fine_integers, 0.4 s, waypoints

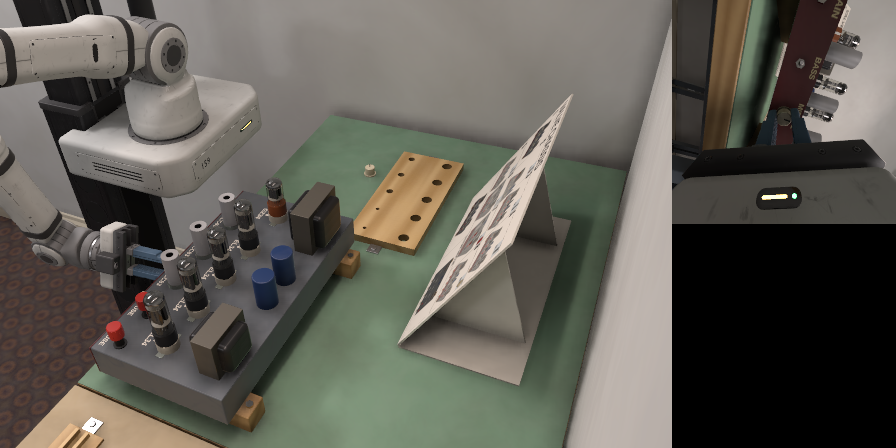R 256 -296 60, 99 13 -5, 0 38 92, 19. Base. Camera 902 -896 795, -36 69 -62, 90 42 -6
25594,-29551,5987,8660,14838,9939,1917,0,0,0

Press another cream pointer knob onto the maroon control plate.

26669,-29489,5987,8650,14823,9949,0,17,-1,0
